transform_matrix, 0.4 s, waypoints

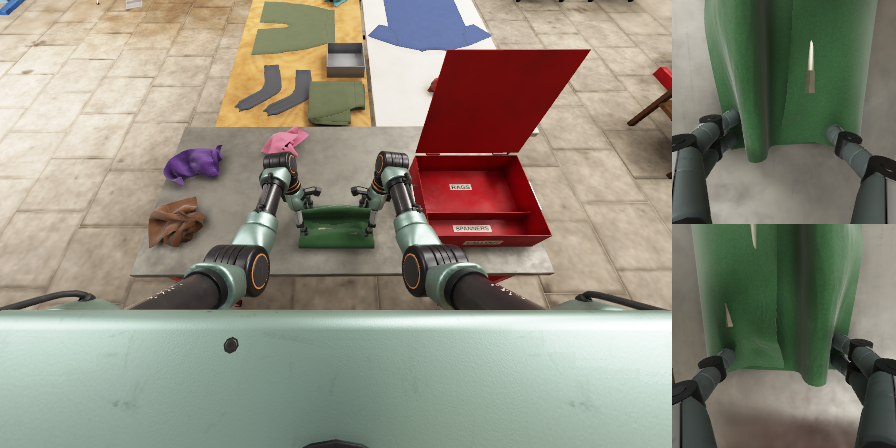R 515 -101 890, -18 20 -96, 98 2 -18, 98, tips 0 -59 146, 12 56 146, -12 57 146. L 515 100 888, -18 -21 -96, -98 2 18, 89, tips 0 53 146, 12 -52 147, -12 -55 145. Base. Head 0 63. Camera 117 0 1637, 45 0 -89, 0 -100 0
right matrix: 0.018 0.983 -0.182 0.515 0.979 0.020 0.204 -0.101 0.205 -0.182 -0.962 0.890; gripper: 0.098; thumb: 0.000 -0.059 0.146; index: 0.012 0.056 0.146; middle: -0.012 0.057 0.146
left matrix: 0.017 -0.983 -0.181 0.515 -0.977 0.022 -0.210 0.100 0.211 0.181 -0.961 0.888; gripper: 0.089; thumb: 0.000 0.053 0.146; index: 0.012 -0.052 0.147; middle: -0.012 -0.055 0.145
base: 0.000 0.000 0.000
head: 0.001 1.101

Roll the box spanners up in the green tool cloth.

right matrix: 0.020 0.982 -0.190 0.520 0.979 0.020 0.205 -0.101 0.205 -0.190 -0.960 0.888; gripper: 0.088; thumb: 0.000 -0.054 0.146; index: 0.012 0.050 0.146; middle: -0.012 0.050 0.146
left matrix: 0.018 -0.983 -0.182 0.520 -0.977 0.021 -0.210 0.101 0.211 0.182 -0.960 0.888; gripper: 0.084; thumb: 0.000 0.050 0.146; index: 0.012 -0.050 0.147; middle: -0.012 -0.050 0.147
head: -0.001 1.100
